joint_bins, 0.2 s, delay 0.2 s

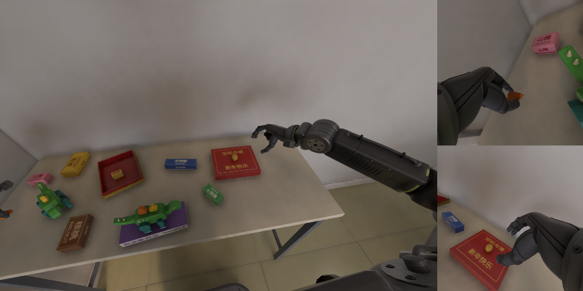R joints 27 74 -31 120 64 -37 41, 513 -250 188, 21 42 -88, 95 12 29, 53, tips 12 6 105, 20 72 106, 6 72 105, -8 34 55, -18 33 50. L joints 25 61 -16 67 34 -65 49, 505 636 51, -2 0 -100, -56 -83 1, 9, tips 13 -25 104, 12 -56 106, 5 -36 54, -8 -34 50, -17 -34 45. Torso joints 762. Base. Camera 133 -17 586, 70 -15 -70, -21 -98 0

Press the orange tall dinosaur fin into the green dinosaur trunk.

128 128 128 128 128 128 128 166 128 128 128 128 128 128 128 128 128 128 128 128 128 128 128 72 142 180 141 181 137 117 0 128 128 128 128 128 128 128 127 127 127 127 127 128 127 127 128 128 128 128
